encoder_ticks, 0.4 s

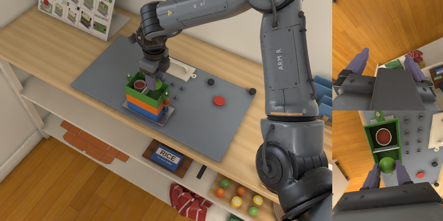R joints 18 132 -62 101 -47 33 -47, 174 -708 1039, -1 1 -100, -75 -66 0, 40. L joints 20 -6 -56 93 37 -113 21, 385 -75 833, 0 0 -100, 0 -100 0, 94. Torso joints 418. Base. Camera 360 -93 1794, -20 -53 -82, -95 32 2
2255,3550,1347,3194,1514,2421,1510,40,2275,1984,1409,3103,2465,765,2285,94,418,0,0,2048

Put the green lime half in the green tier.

2260,3527,1329,3197,1531,2391,1516,38,2274,1983,1409,3102,2465,765,2285,94,418,0,0,2048
